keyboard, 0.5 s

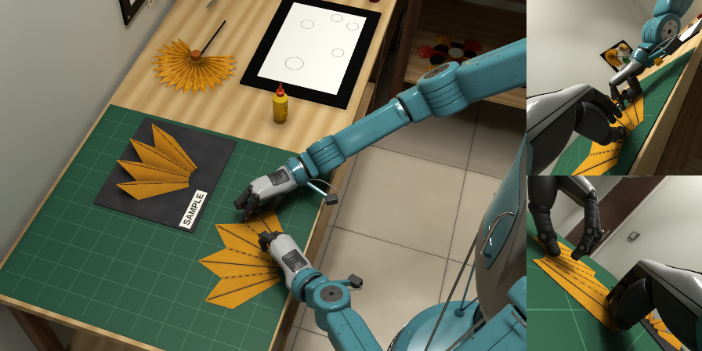R -52 1188 781, -56 78 -27, -71 -62 -34, 0, tips 21 44 80, 17 50 125, 6 43 74. L 8 1173 685, -34 82 47, 48 58 -66, 16, tips 15 -32 124, 24 -63 125, 6 -63 125. Base. Camera 1196, -1 80 60, 100 1 0

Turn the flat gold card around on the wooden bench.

R> d68 w17 q6 l1 L> z3 thumb 0 1 0
